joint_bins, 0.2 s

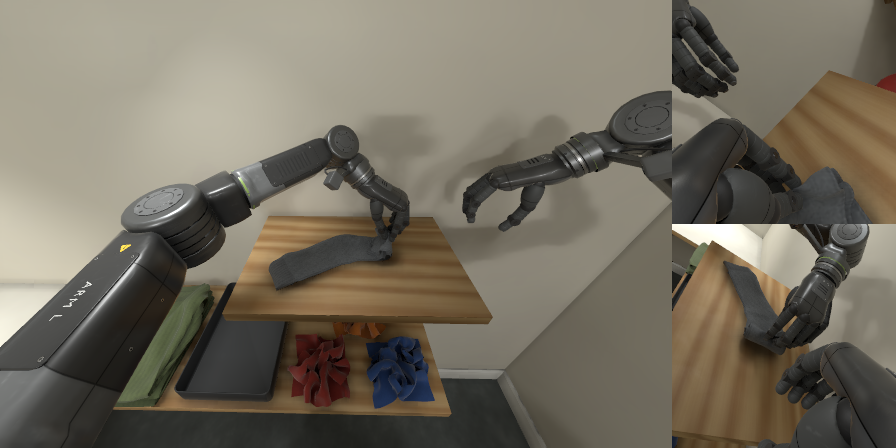R joints 89 65 -59 90 119 -86 -39, 444 -302 457, 5 12 -99, 34 93 13, 44, tips 15 17 125, 21 77 125, 4 76 126, -12 77 122, -28 79 109. L joints 97 3 -84 55 128 -73 -56, 486 -124 390, -4 -12 -99, 27 95 -13, 0, tips 16 -38 126, 22 -54 127, 3 -53 126, -13 -47 121, -27 -49 109. Torso joints 399. Base. Head 0 35. Camera 81 -3 707, 81 0 -58, 0 -100 0

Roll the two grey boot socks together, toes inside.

128 128 128 128 128 128 128 117 128 128 128 128 128 128 128 128 128 128 128 128 128 128 128 125 133 135 129 132 128 123 0 128 128 128 128 128 128 128 128 128 128 128 128 128 128 128 128 128 128 128 128 128
